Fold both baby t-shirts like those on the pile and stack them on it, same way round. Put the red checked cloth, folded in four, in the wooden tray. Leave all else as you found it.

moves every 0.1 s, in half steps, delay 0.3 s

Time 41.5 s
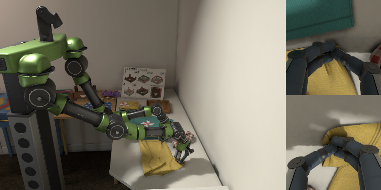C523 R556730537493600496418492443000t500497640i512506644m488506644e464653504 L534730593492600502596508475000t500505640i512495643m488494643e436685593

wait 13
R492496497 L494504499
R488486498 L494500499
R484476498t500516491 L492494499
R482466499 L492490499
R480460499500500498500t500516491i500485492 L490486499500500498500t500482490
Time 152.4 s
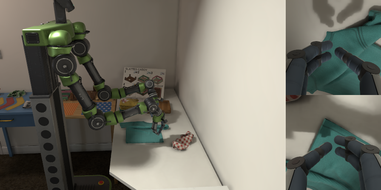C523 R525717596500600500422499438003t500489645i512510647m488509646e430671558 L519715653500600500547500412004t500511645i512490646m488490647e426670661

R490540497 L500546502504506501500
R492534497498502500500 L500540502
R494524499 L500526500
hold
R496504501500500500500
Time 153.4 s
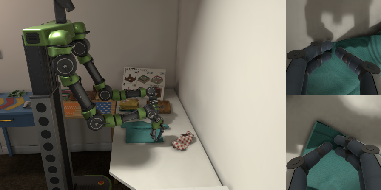C523 R523728596498600498421497439003t500489645i512510647m488510646e428672558 L520728654498600503543504410004t500511645i512490646m488490647e427670661

R500502498 L498504500
L498506500
R498502500
R498504500 L498504498
L498506498
hold
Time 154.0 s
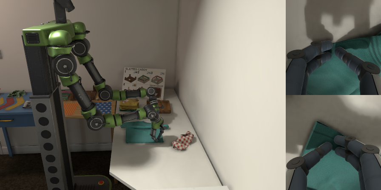C523 R523729596498600498421497439003t500489645i512510647m488510646e428672558 L520729655498600503543504410004t500511645i512490646m488490647e427670661

R498502498 L496506503
L495504507
L492504511500498500500
R498502500 L488504514500496500500t500501501
L486504516500494500500
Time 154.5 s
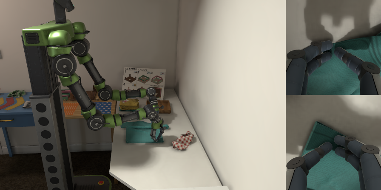C523 R523729596498600498421498439003t500489645i512510647m488509646e428671558 L520729655499600503543503410003t500510645i512490646m488490647e427670661

L484504518502494500500
R498504498t500499501 L485504522502494500500t500501501
L483504523500492502500
R498502498 L483504525500492502500
L481504525500492502500m500499500
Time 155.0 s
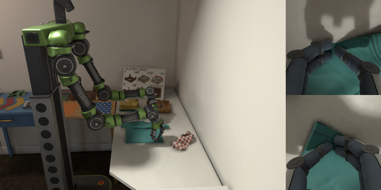C523 R523729596498600498421498439003t500489645i512510647m488510646e428671558 L519729657499600503545503411003t500511645i512490646m488490646e425671661

Rt500498501 L482504527500492500500t500501500
L480504527500492500500
L480504527502492500500
L481504525502492502500
L482502527502492502500
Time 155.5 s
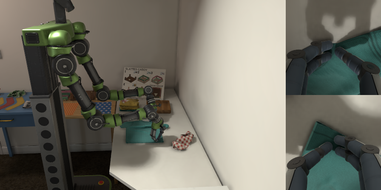C523 R523729596498600498421498439003t500490645i512510647m488510646e428671558 L516729662499600503550503413004t500511646i512490646m488490646e423672662

L482504527500492502500
L481504525500492500500
L481504525500492500500t500501501
Rt500497500 L481502525500492500500
L483504523500492502500
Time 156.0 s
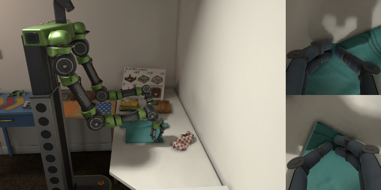C523 R523729596498600498421498439003t500489646i512510647m488510646e428672558 L513729668498600503555503416004t500511645i512490646m488490646e419673663

Ri500501500 L483504521500492502500
Rt500498501 L484504518
R498502500i500501500 L484504518502494500500
L486504516
R498504500t500502499i500497499m500497499 L490504514502496500500
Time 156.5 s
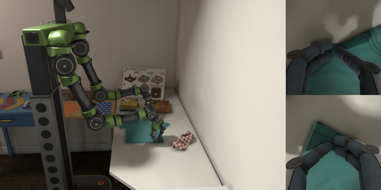C523 R523729596498600498421498439004t500488645i512510646m488509646e428672558 L510729672498600502559503419005t500512646i512490646m488490646e417673664

Rt500505498i500495499m500495499
L495504505500498502500t500499500
Rt500503499m500497499
Ri500499500m500499500
Rt500499500m500501500
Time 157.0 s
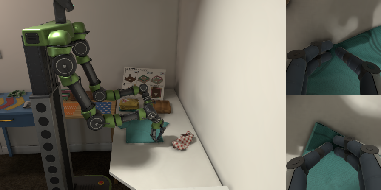C523 R523729596498600498421498439000t500491644i512507646m488507646e428671558 L508729675499600503561503421005t500512646i512490646m488490646e415674664

Rt500498501i500501501
Ri500502501m500502501
R498500498 L496500501t500501499i500499500m500499500
R498496498t500498501i500502501m500502501 L498490498500498500500
R498492498500500502500t500497501i500504501m500504501 L499476496500496502500t500504500i500497500m500497500
R498488498t500496501i500505501m500505501 L501460494502494500500
R498484498t500496501i500505501m500505501 L505450491502492500500t500504500i500496500m500497500
R500480498 L506452487502490500500t500502500
R500478498498502500500i500503500m500502500 L512460484500488502500t500502500i500497500m500497500
